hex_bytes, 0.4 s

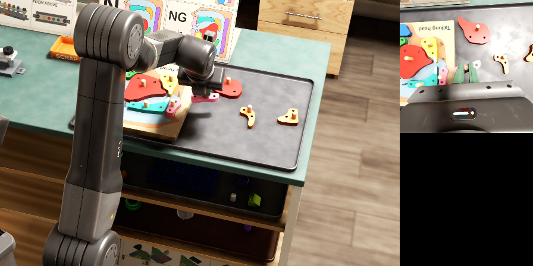R 36 1078 1297, 10 86 49, 98 0 -20, 11. Base. Camera 1168, 2 69 72, 100 -2 0

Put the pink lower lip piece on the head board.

89C73385B9D67FC4D0FFF800800800
